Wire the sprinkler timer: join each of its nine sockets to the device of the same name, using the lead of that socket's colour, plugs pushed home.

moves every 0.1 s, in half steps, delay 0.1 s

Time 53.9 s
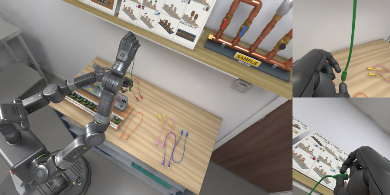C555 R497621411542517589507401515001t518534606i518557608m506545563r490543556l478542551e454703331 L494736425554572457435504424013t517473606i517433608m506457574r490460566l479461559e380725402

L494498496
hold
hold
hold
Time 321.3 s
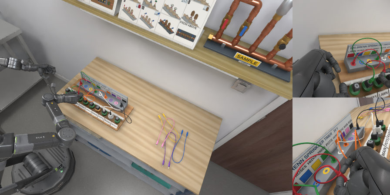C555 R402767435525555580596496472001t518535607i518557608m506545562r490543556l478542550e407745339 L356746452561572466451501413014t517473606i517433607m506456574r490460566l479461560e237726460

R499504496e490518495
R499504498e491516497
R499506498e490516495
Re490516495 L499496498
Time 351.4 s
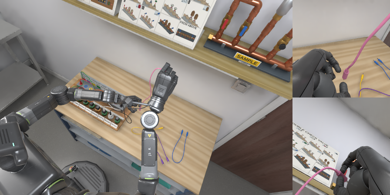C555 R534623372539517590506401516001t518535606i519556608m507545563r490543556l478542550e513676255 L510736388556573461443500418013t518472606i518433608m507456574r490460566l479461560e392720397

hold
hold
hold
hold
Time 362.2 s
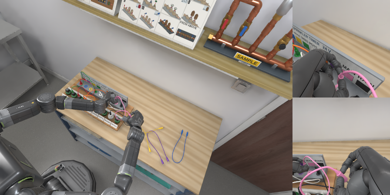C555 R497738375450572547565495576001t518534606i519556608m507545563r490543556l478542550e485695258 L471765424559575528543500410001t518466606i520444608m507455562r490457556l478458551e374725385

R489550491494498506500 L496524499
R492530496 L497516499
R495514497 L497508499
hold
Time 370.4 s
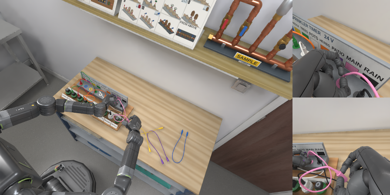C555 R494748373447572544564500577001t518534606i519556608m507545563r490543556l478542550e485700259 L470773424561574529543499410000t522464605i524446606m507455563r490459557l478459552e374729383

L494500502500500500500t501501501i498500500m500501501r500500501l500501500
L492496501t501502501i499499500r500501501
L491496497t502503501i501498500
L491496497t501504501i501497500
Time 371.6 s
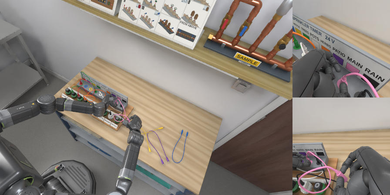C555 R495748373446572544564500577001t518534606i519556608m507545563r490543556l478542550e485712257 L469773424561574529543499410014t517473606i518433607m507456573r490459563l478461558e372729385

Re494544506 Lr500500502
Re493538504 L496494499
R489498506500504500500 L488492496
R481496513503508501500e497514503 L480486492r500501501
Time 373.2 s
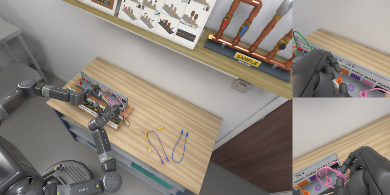C555 R466745398482563576597497525001t518534607i519556608m507545562r490543556l478542550e476734283 L444746422567573514521499402014t517473606i518433607m507456574r490460566l479461559e341720407

R437490546508536499500t501506498 L407498518499538498500e359494513
R437492544508536497500 L405496519499538498500e361486501
R437494544508536497500 L405496519499540498500e362480491
R438496542508536497500i501494497 L405496519499540498500e372474481
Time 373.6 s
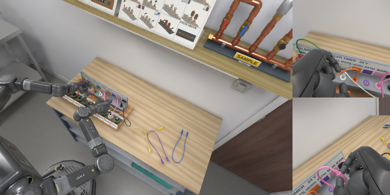C555 R453743408503559581600496498001t518534607i519556607m507545562r490543556l478542550e464737304 L425746426568573495494499400014t517473606i518433607m507456574r490460566l479461559e312718410

R446510533506532498500t500506497 L407498518500538500500
R454526519504526499500 L408496516500538500500
R470548504504516499500e457516523 L420494514499534498500
R481564494502508499500 L432494512499528498500
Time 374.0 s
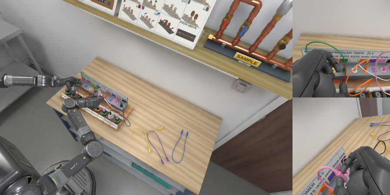C555 R442745416523556580597495476001t518534607i519556608m507545562r490543556l478542550e448738319 L405746429565572476467499406014t517473606i518433607m507456574r490460566l479461559e287713406

R491572490 L452496507500522500500
R495570491 L470496504502516499500
R498558494 L485498501
R499544496e494514494
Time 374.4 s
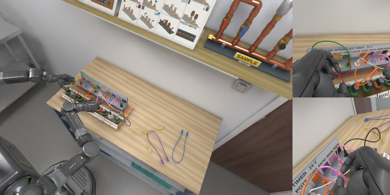C555 R440759415526555580596495472001t518534607i519556608m507545562r490543556l478542550e443744318 L394745431561572466452500412014t517473606i518433607m507456574r490460566l479461559e278710401

R499530496
R501516496
hold
R501500497
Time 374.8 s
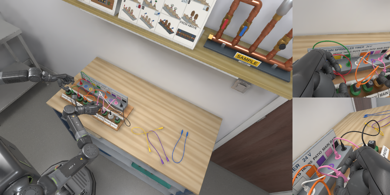C555 R439767415526555580596495472001t518534607i519556608m507545562r490543556l478542550e443747317 L393745432561572466451500413014t517473606i518433607m507456574r490460566l479461559e277710401

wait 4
L501496496
R503496495 L502496493
hold
hold
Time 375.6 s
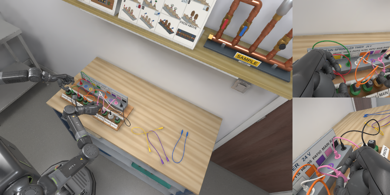C555 R439767414525555580596495472001t518534607i519556608m507545562r490543556l478542550e443747317 L393745431561572466451500413014t517473606i518433607m507456574r490460566l479461559e277710401

hold
R499502496501502497500
R498506494
R499508496501500496500
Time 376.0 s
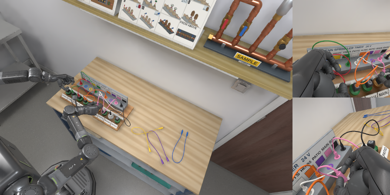C555 R440767414527554580596495472001t518534607i519556608m507545562r490543556l478542550e443747316 L393745431561572466451500413014t517473606i518433607m507456574r490460566l479461559e277710401

R501506496
R501504497
R499504498
R499504498
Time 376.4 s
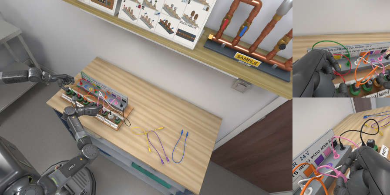C555 R440769414527554580596493472001t518534607i519556608m507545562r490543556l478542550e442748316 L393745431561572466451500413014t517473606i518433607m507456574r490460566l479461559e277710401

R499504496
hold
hold
Rt500507496
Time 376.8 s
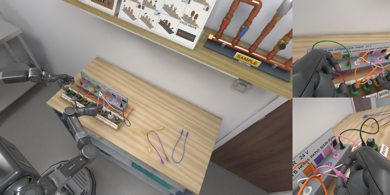C555 R439770414527554580596493472001t518534607i519556608m507545562r490543556l478542550e442749316 L393745431561572466451500413014t517473606i518433607m507456574r490460566l479461559e277710401

Rt501509496i502492496
Rt501510495i502491495
R501498496498502501500t501512494i502489493
R500498494496502501500t500508496i501493496
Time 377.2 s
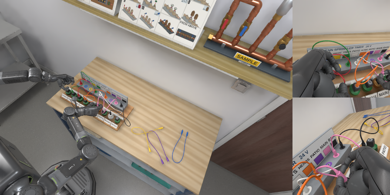C555 R439770414527554580596493472001t518534606i520556608m507545562r490543556l478542550e442749316 L393745431561572466451500413014t517473606i518433607m507456574r490460566l479461559e277710401

R500498494494500502500t500506497i500495497
R499498492494500502500i499494497
R499498490494500502500t500508496i500493496
R497498491494500502500t500509495i501492495
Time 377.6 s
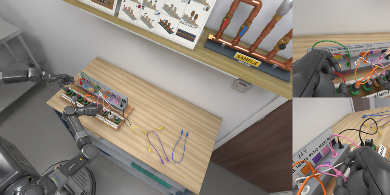C555 R439770413527558577596493471001t519534607i519556608m507545562r490543556l478542550e442748316 L393745431561572466451500413014t517473606i518433607m507456574r490460566l479461559e277710401

R497498492t500511494i502490494
R498498494498500501500t500510495i502492495
R501498496t500508496i501493496
Rt500509495i500492495
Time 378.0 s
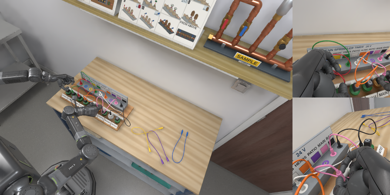C555 R439770412526560576596493472001t519534607i521556608m507545562r490543556l478542550e442748316 L393745431561572466451500413014t517473606i518433607m507456574r490460566l479461559e277710401

Rt500508496i500493496
Rt500510495i501492495
Rt500511494i501491494
Rt499509496i500493496
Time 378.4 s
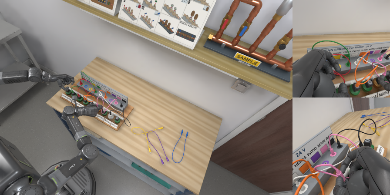C555 R439770412526560576596493472001t519534607i520556608m507545562r490543556l478542550e442748316 L393745431561572466451500413014t517473606i518433607m507456574r490460566l479461559e277710401

R503504495507500502500t499510495i500491495
R502510493514500504500t500511495
R502516493513500502500t500513493i502489493
R501518496t501515492i503487492
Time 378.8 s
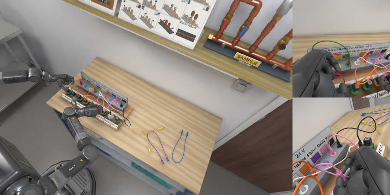C555 R439771412526555579596496471001t519534607i519556608m507545562r490543556l478542550e442750315 L393745431561572466451500413014t517473606i518433607m507456574r490460566l479461559e277710401

R501518497t500517490i503485490e500502500 L501498497
R499518498t500519489i504484490
R502518499t499520488i504482488
R502520499t499521487i504481487
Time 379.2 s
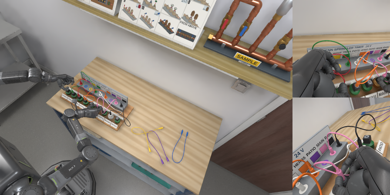C555 R439773412526553580596496471001t521535606i519556608m507545562r490543556l478542550e442750314 L393745431561572466451500413014t517473606i518433607m507456574r490460566l479461559e277710401

R502518499
hold
hold
R501506497t499517490i503484490 L511498501503502501500t500498500i500502500
R501500496500500500500t499507497i501493497 L520498502508504504500t500497499i500503499
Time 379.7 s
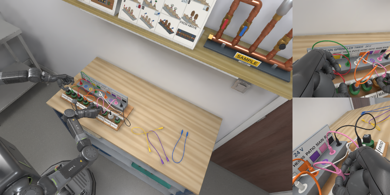C555 R439773412526553580596496471001t521535606i519556607m507545562r490543556l478542550e442751314 L393745431561572466451500413014t517473606i518433607m507456574r490460566l479461559e277710401

R500498494t500499500i500500499 L530496503514508504500t501487496i502512495m500500498r500499498l500500498
R499496490i500501500 L541492503521512506500t500497501i500502501m499500500r500499500l500501500
R497492484t500498500i500502500 L551490502528516508500t501492497i501508497m500500499r500500499l500500499
R494486477t500497500i500503500e501510489 L560490503530516509500t500505502i499496503m500500501r500500501l500500501
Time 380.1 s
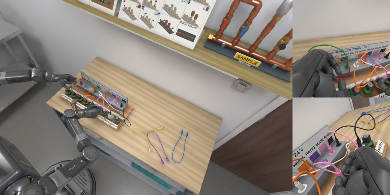C555 R439773411526554580596496471002t521533607i519557608m507545562r490543556l478542550e442751314 L398745432557576469446506416001t518465604i519441605m506457573r490459565l479461558e282711404

R492472469t499495500i499506500m500500501r500500501l500500501e501516483 L562492503530516509500t500504502m500500501
R492460463t498494500i499509500m500499506r500499504l501497503 L562490503533518510500t499505502
R495446460500498500500i499507500r500497505l500499504 L560492503533518510500
R501436458498494501500t498498500m500500506r500498506l501498504 L560492503533518510500
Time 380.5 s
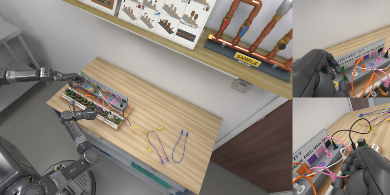C555 R437768405526554580596496471010t520529606i518563608m507544564r490542557l478541552e444753311 L411744434548585481435520426007t518469606i518437608m506457574r490459566l478461559e294711408

R511434456494486502500m500500506r500499503l501500505 L563492505533516510500e561488513
R520438453492480503500r500500502 L563490505533516510500
R532444449489474504500t499500500m499500504r500500502l500500503e570472452 L562490503533516510500
R537448446486468502500e575468441 L561492501532516513500
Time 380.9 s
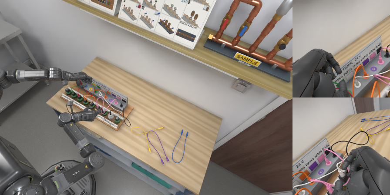C555 R439756397518557580598496480014t518527606i518567608m507544572r490540562l479539557e453751305 L423743436540592496425530441007t517469606i518437608m506457574r490459566l478461559e308709411

R541450444486466502500m500500501r500500502l500500502e574466431 L560490503532516513500
R540454443486466502500r500500502e570464424 L560492503532516513500
R541452444486466502500r500500502 L560490503533516512500
R539454445485466501500 L562492503532516513500
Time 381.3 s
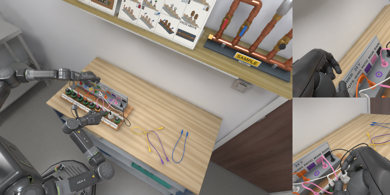C555 R446746385499565576600498504014t517527606i518567608m506544574r490540565l479539560e468743291 L436742437532594513416534458007t517469606i518437608m506457574r490459566l478461559e321706412

R534456451487468500500 L562492503532516513500
R528464457489472499500 L560492503532518513500
R521472468492480501500 L560492503532518513500
R512482479496486499500 L559492506532516513500
